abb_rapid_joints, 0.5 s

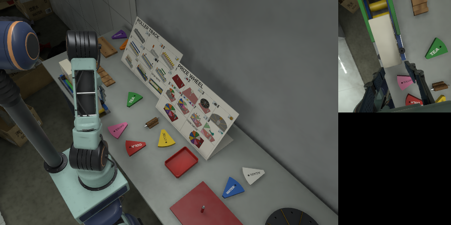R joints -46 31 22 116 -19 36 -10, 221 396 134, 1 1 -100, 100 0 1, 66. Torso joints 446. Base. Camera -36 -508 1223, 37 46 -80, 79 -62 1
MoveAbsJ [-46.3,30.6,21.6,115.6,-18.7,36.1,-9.8], vmax, fine, tool0;
g_MoveTo 66.3;
Set_torso [445.6];
Set_base [0.0,0.0,0.0];

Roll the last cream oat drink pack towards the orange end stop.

MoveAbsJ [-46.3,30.3,21.5,116.0,-18.8,36.6,-9.7], vmax, fine, tool0;
g_MoveTo 26.4;
Set_base [-0.1,0.2,0.0];
